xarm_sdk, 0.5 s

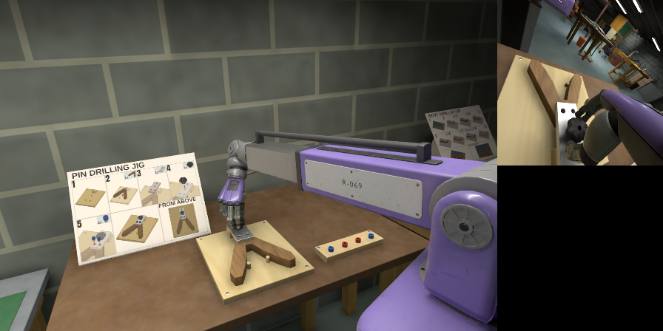R 672 -17 85, 1 0 -100, -55 83 -1, 42, tips 15 18 122, 23 76 123, 6 75 123, -8 31 78, -18 32 70. Base. Camera -18 479 541, 74 -60 -31, -64 -76 -7
arm.set_servo_cartesian([672.4, -17.5, 84.8, -179.5, 0.5, -146.4])
arm.set_gripper_position(388)
arm.move_thumb(14.8, 18.0, 121.7)
arm.move_index(23.5, 76.2, 123.1)
arm.move_middle(6.3, 74.9, 123.1)
arm.move_ring(-8.4, 31.0, 78.2)
arm.move_little(-18.0, 32.3, 70.2)
base.move(0.0, 0.0, 0.0)

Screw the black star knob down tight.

arm.set_servo_cartesian([672.4, -16.9, 85.7, -179.9, 0.3, -152.8])
arm.set_gripper_position(189)
arm.move_thumb(16.7, 44.1, 114.4)
arm.move_index(21.7, 56.9, 120.3)
arm.move_middle(5.3, 57.3, 118.4)
arm.move_ring(-8.4, 30.0, 74.2)
arm.move_little(-17.0, 31.3, 66.2)
